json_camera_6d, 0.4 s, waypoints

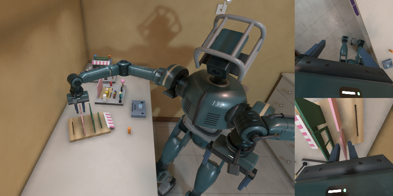R -395 75 1077, -7 79 60, -92 18 -35, 25. L 236 234 573, -8 79 60, -73 -46 51, 110. Base. Camera 1624, 7 -79 -60
{"right": {"position": [-0.395, 0.075, 1.077], "rotation": [0.387, 0.579, -0.718, -0.919, 0.182, -0.349], "gripper": 0.025}, "left": {"position": [0.236, 0.234, 0.573], "rotation": [-0.684, 0.398, -0.611, -0.726, -0.458, 0.513], "gripper": 0.110}, "base": [0.000, 0.000, 0.000]}

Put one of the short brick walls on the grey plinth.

{"right": {"position": [-0.395, 0.076, 1.077], "rotation": [0.387, 0.579, -0.718, -0.919, 0.182, -0.349], "gripper": 0.000}, "left": {"position": [0.236, 0.234, 0.573], "rotation": [-0.684, 0.398, -0.611, -0.726, -0.458, 0.514], "gripper": 0.110}, "base": [0.000, 0.000, 0.000]}
